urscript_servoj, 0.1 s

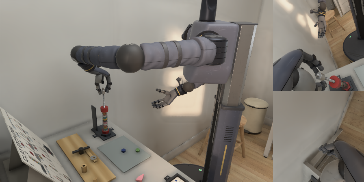R joints -60 19 -12 127 -69 -15 -124, 272 -201 96, 94 32 11, 20 -25 -95, 96, tips 15 -12 123, 21 106 124, 4 106 125, -13 107 122, -28 104 102. L joints 90 32 -97 74 129 -81 -88, 530 115 258, 0 1 -100, 58 81 0, 24, tips 15 -27 125, 24 -65 125, 6 -67 125, -10 -43 58, -22 -42 52. Torso joints 728. Base. Camera 279 1027 638, 9 -92 -38, -100 -10 0
servoj([-1.0386, 0.3366, -0.2055, 2.2242, -1.2066, -0.2621, -2.1669]) # right
rq_move(0) # right
set_thumb([0.015, -0.012, 0.123]) # right
set_index([0.021, 0.106, 0.124]) # right
set_middle([0.004, 0.106, 0.125]) # right
set_ring([-0.013, 0.107, 0.122]) # right
set_little([-0.028, 0.104, 0.102]) # right
servoj([1.5740, 0.5553, -1.6869, 1.2929, 2.2498, -1.4175, -1.5402]) # left
rq_move(192) # left
set_thumb([0.015, -0.027, 0.125]) # left
set_index([0.024, -0.065, 0.125]) # left
set_middle([0.006, -0.067, 0.125]) # left
set_ring([-0.010, -0.043, 0.058]) # left
set_little([-0.022, -0.042, 0.052]) # left
set_torso([0.728])
set_base([0.000, 0.000, 0.0000])

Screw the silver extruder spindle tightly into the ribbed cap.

servoj([-1.0388, 0.3363, -0.2042, 2.2236, -1.2074, -0.2609, -2.1653]) # right
servoj([1.6120, 0.7007, -1.7379, 1.5149, 2.1825, -1.0831, -1.1061]) # left
rq_move(177) # left
set_thumb([0.015, -0.025, 0.125]) # left
set_index([0.024, -0.069, 0.125]) # left
set_middle([0.006, -0.070, 0.125]) # left
set_ring([-0.010, -0.041, 0.062]) # left
set_little([-0.021, -0.040, 0.057]) # left
set_base([0.000, 0.000, -0.0004])
